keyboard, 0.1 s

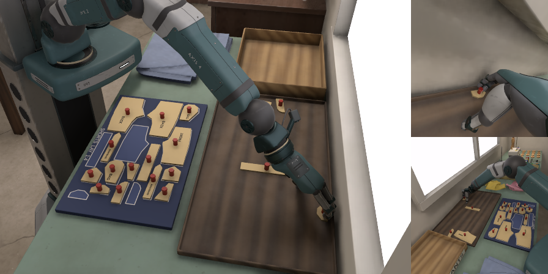R 243 714 580, 32 94 11, 52 -8 -85, 81, tips 15 -1 124, 24 94 125, 7 95 125. Base. Camera 738, 0 67 74, 100 0 0

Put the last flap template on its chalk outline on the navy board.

> a2 w2 x1
